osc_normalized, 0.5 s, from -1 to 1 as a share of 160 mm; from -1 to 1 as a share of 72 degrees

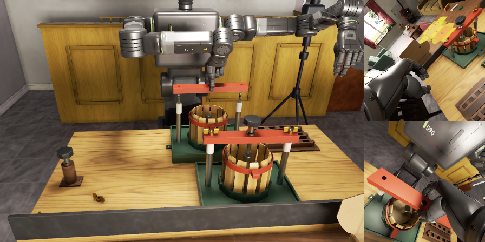R 291 80 276, 0 0 -100, -100 0 0, 37, tips 15 20 124, 24 72 126, 6 72 125, -10 43 55, -22 42 51. L 420 505 370, 0 0 -100, -96 26 0, 19, tips 15 -29 125, 24 -64 126, 7 -64 126, -10 -40 66, -21 -39 60. Base. Camera 1340 -110 674, -88 7 -46, 7 100 0

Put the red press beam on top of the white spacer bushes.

[-0.001, -0.007, -0.051, -0.001, 0.008, -0.010, 0.54, 0.000, 0.000, 0.000, 0.000, 0.000, 0.000, 0.000, 0.000, 0.000, 0.000, 0.000, 0.000, 0.000, 0.000, 0.000, 0.000, 0.002, -0.001, 0.000, 0.000, 0.000, 0.59, 0.000, 0.000, 0.000, 0.000, 0.000, 0.000, 0.000, 0.000, 0.000, 0.000, 0.000, 0.000, 0.000, 0.000, 0.000, 0.000, 0.000, 0.000]
